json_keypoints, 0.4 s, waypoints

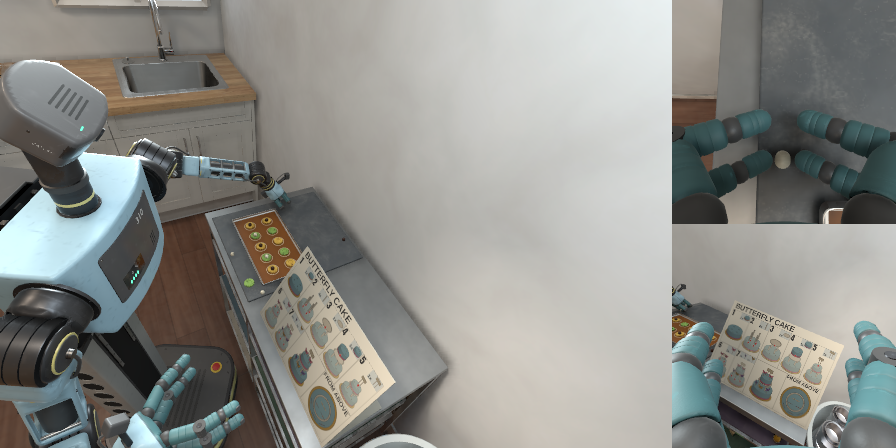R 329 -266 400, 64 77 -7, 76 -60 26, 112, tips 19 -66 131, 19 66 131, -19 66 131, -19 -66 131. L 374 624 17, 47 27 -84, 50 -87 0, 17, tips 19 17 109, 19 -17 109, -19 -17 109, -19 17 109. Base. Camera 455 -445 988, 10 70 -71, 99 -1 14
{"right": {"points": [252.9, -358.4, 408.3, 279.3, -226.7, 382.3, 378.9, -305.7, 416.9], "thumb": [18.6, -65.8, 131.2], "index": [18.6, 65.7, 131.2], "middle": [-18.6, 65.7, 131.2], "ring": [-18.6, -65.7, 131.2]}, "left": {"points": [318.0, 591.0, 117.9, 383.7, 607.6, 17.1, 365.2, 639.7, 17.2], "thumb": [18.6, 16.6, 109.3], "index": [18.6, -16.7, 109.0], "middle": [-18.6, -16.8, 109.2], "ring": [-18.6, 16.7, 109.4]}, "base": [0.0, 0.0, 0.000]}

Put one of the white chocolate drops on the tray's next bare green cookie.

{"right": {"points": [252.7, -358.6, 408.1, 279.2, -226.8, 382.4, 378.7, -305.8, 416.9]}, "left": {"points": [316.6, 591.2, 116.4, 380.1, 611.8, 15.7, 366.2, 636.0, 15.8], "thumb": [18.6, 11.6, 109.3], "index": [18.6, -11.7, 109.0], "middle": [-18.6, -11.7, 109.0], "ring": [-18.6, 11.6, 109.0]}, "base": [-0.1, 0.0, 0.000]}
